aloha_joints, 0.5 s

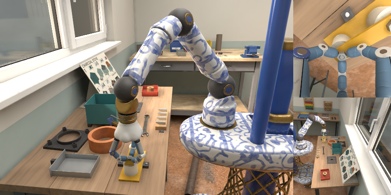R joints -23 32 27 101 -18 51 -146, 399 323 63, 0 0 -100, -91 -41 0, 20, tips 0 -17 133, 16 9 132, -15 9 133. Torso joints 514. Base. Camera 251 930 523, 13 -92 -36, -99 -13 -2
[-0.406, 0.566, 0.469, 1.761, -0.318, 0.890, -2.545, 0.14, 0.000, -0.017, 0.133, 0.016, 0.009, 0.132, -0.015, 0.009, 0.133, 0.514, 0.000, 0.000, 0.000]

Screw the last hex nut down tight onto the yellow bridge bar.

[-0.488, 0.547, 0.355, 1.761, -0.238, 0.876, -2.087, 0.08, 0.000, -0.015, 0.132, 0.011, 0.006, 0.132, -0.009, 0.005, 0.132, 0.514, 0.000, 0.000, 0.000]
